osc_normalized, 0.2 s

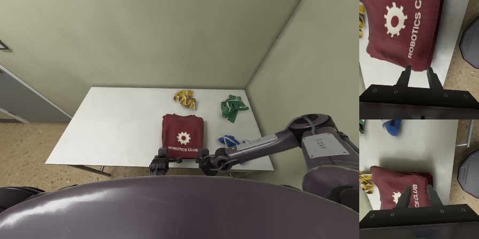R 335 -128 901, 50 0 -87, -87 0 -50, 39. L 337 87 901, 50 0 -87, -87 0 -50, 39. Base. Head 0 57. Camera 124 -1 1636, 54 0 -84, 0 -100 0

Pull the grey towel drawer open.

[-0.051, 0.001, 0.170, 0.000, 0.000, 0.000, 0.28, -0.050, 0.000, 0.174, 0.000, 0.000, 0.000, 0.29, 0.000, 0.000, 0.000, 0.000, 0.000]
